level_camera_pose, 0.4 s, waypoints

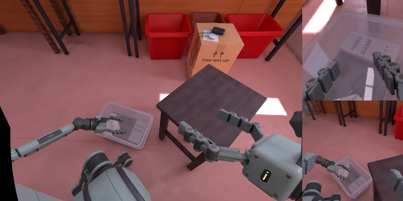R 107 277 141, -55 40 74, 83 36 42, 116. L -182 781 360, 77 59 25, 29 2 -96, 71. Camera 947, -1 82 57, 100 1 0
R527569285445540574583536542116 L455695340577559525529502404071

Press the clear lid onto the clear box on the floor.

R527569285445540573583536542116 L452699343575562524530501405069
